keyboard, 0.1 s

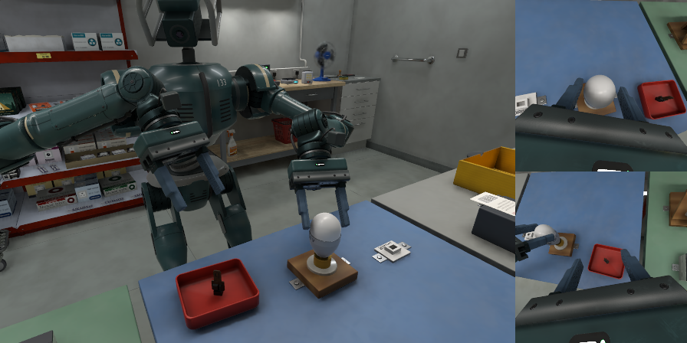R -98 230 444, 49 76 -43, -66 -1 -75, 70. L 126 309 484, 7 70 -71, -99 0 -11, 64. Base. Camera 431, 0 39 92, 100 0 0

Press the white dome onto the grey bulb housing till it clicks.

L> r2 w3 z26
